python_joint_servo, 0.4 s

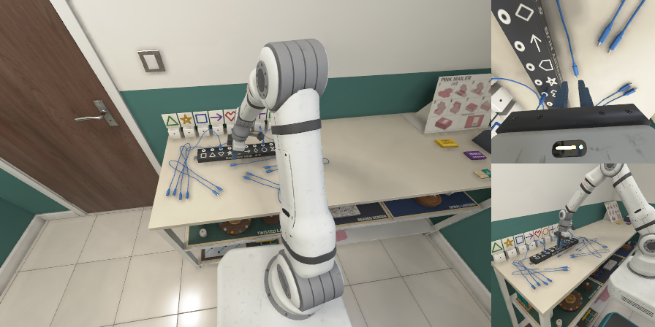R joints -11 30 110 21 34 -95, 572 145 79, 9 22 -97, -100 2 -8, 19. Torso joints 519. Base. Camera 1 143 687, 64 -6 -76, -9 -100 0
arm.servo_j([-0.191, 0.531, 1.913, 0.371, 0.598, -1.666])
arm.gripper.move(0.019)
torso.move(0.519)
base.move(0.000, 0.000, 0.000)

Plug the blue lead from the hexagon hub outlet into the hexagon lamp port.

arm.servo_j([-0.172, 0.623, 1.847, 0.414, 0.692, -1.812])
